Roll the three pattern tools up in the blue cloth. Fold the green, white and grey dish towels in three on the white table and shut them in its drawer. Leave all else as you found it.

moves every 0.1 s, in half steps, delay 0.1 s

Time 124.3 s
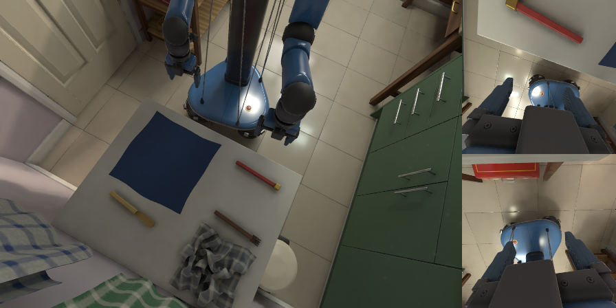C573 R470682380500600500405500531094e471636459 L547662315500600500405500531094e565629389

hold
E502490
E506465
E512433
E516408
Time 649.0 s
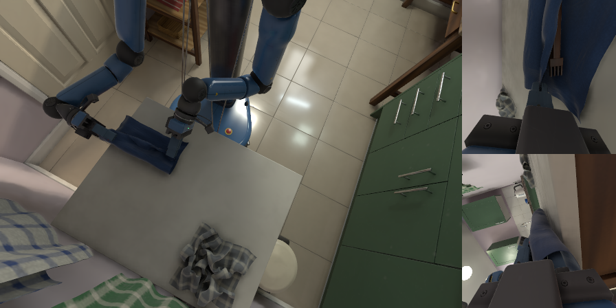C573 R417676315589505455498600507029e419670400 L463676301464561429528579554003e544676380

R502500504482500509500 L503502505
R502500504487500506500 L502502504
hold
R500498500498500501500 L501500502
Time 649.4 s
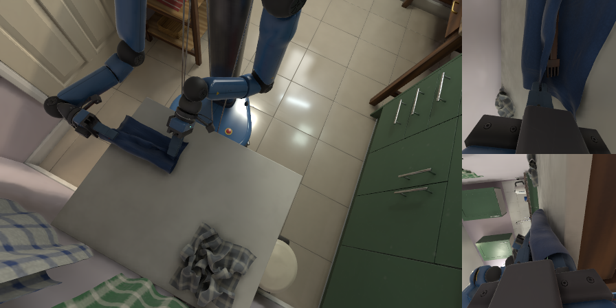C573 R417677315589505455491599494029e419670401 L463677302464561429527579555003e546676381

hold
hold
hold
R500500500495500503500 L499502498
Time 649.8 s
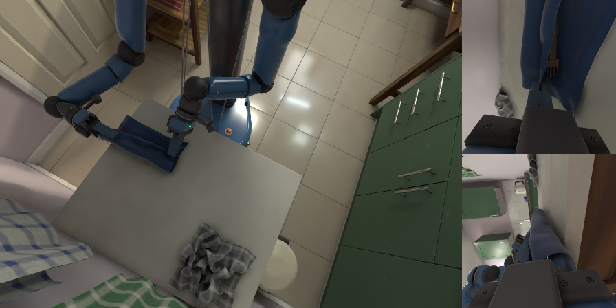C573 R417676315589506455490599493029e419670401 L463677303464561429528579555003e546676381

R501500502489498505500
R502498504484498508500 L498504496498500501500
R502498504480498510500 L498504496496500502500
R502498504476498510500 L498504496
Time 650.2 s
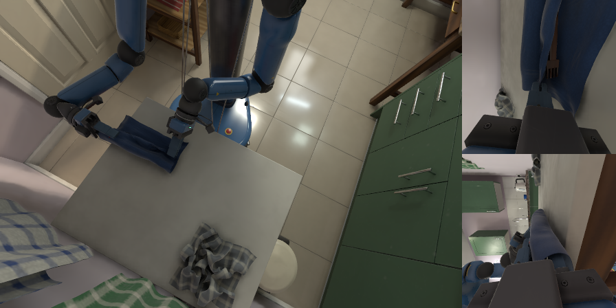C573 R417676316589506455486598484028e419670401 L463678302464560429527580554003e546676381

R503498505476498510500 L498506496498500501500
R503498505479500511500 L497506495496500502500
R502498504477500512500 L497506495
R502500504477498512500 L497504495496500502500
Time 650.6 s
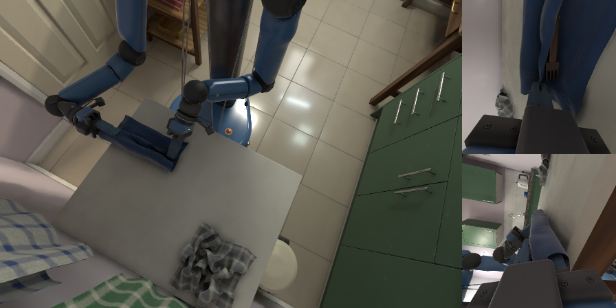C573 R418676317589505455479593469028e420671401 L463679301463559428527581552003e547676382

R502500504479498511500 L496504493
R503500505478498509500 L498506492498500501500
R503500505478498509500 L496504493498500501500
R502500504482500509500 L497502495
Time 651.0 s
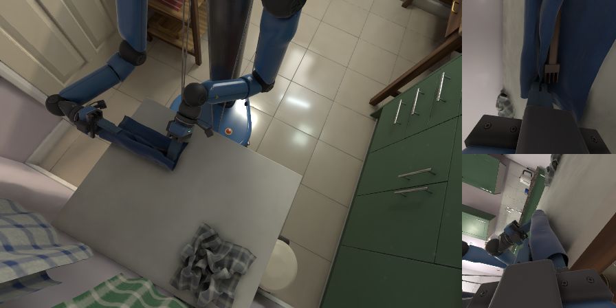C573 R418676318589505455471582451028e420671402 L462680299463557427526582551003e547676382

R501500502487500506500 L498502496498500501500
R501500502493500504500
hold
R500498500
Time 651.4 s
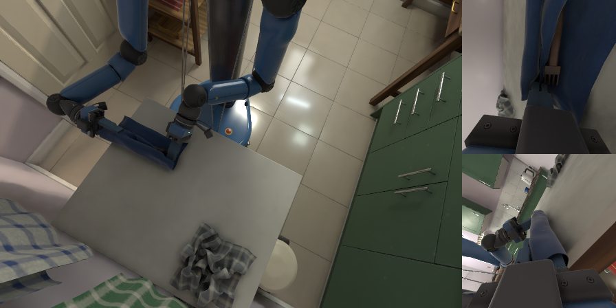C573 R418677318589505455467577445028e421671403 L461681299462556426525583550003e547676382

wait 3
L500500500500498500510
L500500500500498500509
hold
hold
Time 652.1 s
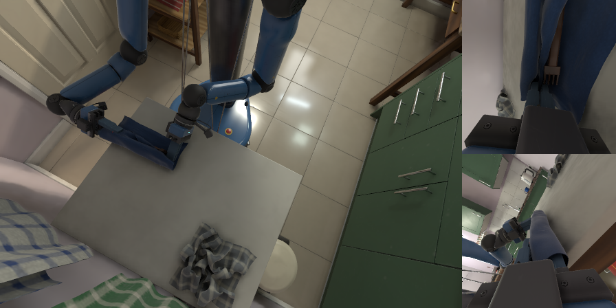C573 R418676318589505455467577445028e421671403 L461681299463556426525583550006e547676382

hold
hold
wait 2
L509498496
L520498490
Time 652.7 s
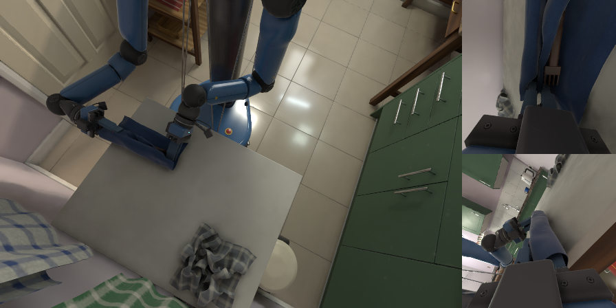C573 R418676318589505455467577445028e421671403 L462681298463556426525583550012e547676382

L530498485499502498500
L538496483499502498504
L540492482
L538486483502500499513
